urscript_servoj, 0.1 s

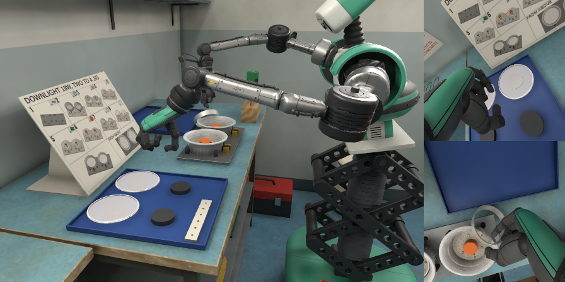R joints 122 22 -120 59 129 -82 79, 605 -89 897, -48 58 -66, 43 -50 -75, 11, tips 15 28 124, 15 65 125, 6 43 75, -10 40 67, -21 39 60. L joints 82 78 -60 91 72 -65 24, 591 469 904, -1 0 -100, -98 -18 1, 14, tips 17 -26 106, 18 -68 108, 6 -44 74, -10 -40 66, -21 -39 59. Torso joints 159. Base. Camera 279 1168 1229, 22 -91 -36, -97 -24 0
servoj([2.1376, 0.3784, -2.0865, 1.0378, 2.2438, -1.4320, 1.3796]) # right
rq_move(225) # right
set_thumb([0.015, 0.028, 0.124]) # right
set_index([0.015, 0.065, 0.125]) # right
set_middle([0.006, 0.043, 0.075]) # right
set_ring([-0.010, 0.040, 0.067]) # right
set_little([-0.021, 0.039, 0.060]) # right
servoj([1.4354, 1.3602, -1.0442, 1.5869, 1.2546, -1.1380, 0.4120]) # left
rq_move(217) # left
set_thumb([0.017, -0.026, 0.106]) # left
set_index([0.018, -0.068, 0.108]) # left
set_middle([0.006, -0.044, 0.074]) # left
set_ring([-0.010, -0.040, 0.066]) # left
set_little([-0.021, -0.039, 0.059]) # left
set_torso([0.159])
set_base([0.000, 0.000, 0.0000])

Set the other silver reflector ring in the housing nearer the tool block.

servoj([2.1354, 0.3844, -2.0903, 1.0868, 2.2257, -1.3936, 1.4122]) # right
rq_move(243) # right
set_thumb([0.015, 0.031, 0.124]) # right
set_index([0.015, 0.063, 0.125]) # right
set_middle([0.006, 0.043, 0.074]) # right
set_ring([-0.010, 0.040, 0.066]) # right
set_little([-0.021, 0.039, 0.059]) # right
rq_move(216) # left
set_index([0.017, -0.068, 0.108]) # left
set_middle([0.006, -0.043, 0.074]) # left
set_ring([-0.010, -0.040, 0.065]) # left
set_base([0.000, 0.000, 0.0001])
